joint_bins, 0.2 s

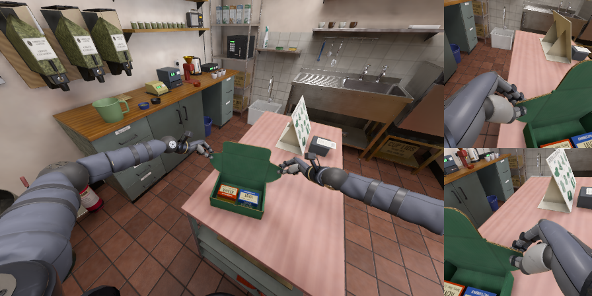R joints 78 49 -101 93 48 -18 97, 637 -136 189, 11 70 -71, 99 -15 0, 1, tips 15 37 125, 24 53 126, 6 53 127, -10 40 66, -22 39 59. L joints 67 51 -83 79 106 -25 25, 659 197 190, 2 -71 -71, -100 -2 0, 1, tips 15 -39 126, 24 -53 126, 6 -55 126, -10 -40 67, -22 -39 60. Torso joints 756. Base. Camera 133 19 698, 75 17 -64, 23 -97 0

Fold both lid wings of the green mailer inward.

120 130 140 134 114 117 139 1 128 132 127 128 126 127 128 127 127 128 128 128 128 128 128 136 131 115 135 118 137 147 0 128 125 126 128 130 127 128 129 127 128 128 127 128 128 128 126 128 128 128
